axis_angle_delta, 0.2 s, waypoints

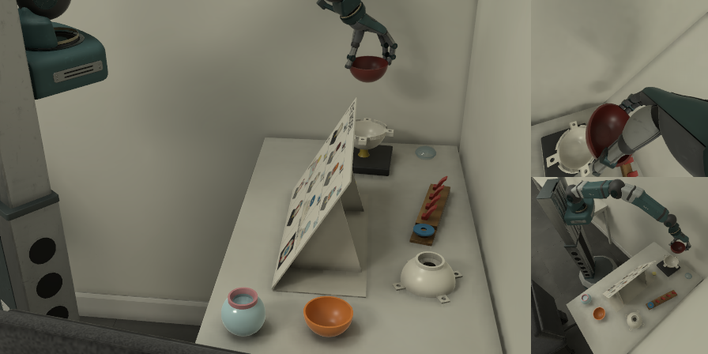R 782 -285 290, 0 0 -100, 92 -38 0, 95, tips 15 -12 123, 21 97 125, 4 98 125. Base. Camera -597 -1381 887, 60 65 -47, 73 -68 -2

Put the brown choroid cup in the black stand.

position: 0.0 0.0 -3.9; rotation: -0.10 -0.65 0.75 0.1; gripper: 8.1; thumb: 0.2 1.4 0.4; index: 0.0 -0.9 0.1; middle: -0.1 -0.4 0.0
base: 0.0 0.0 0.0
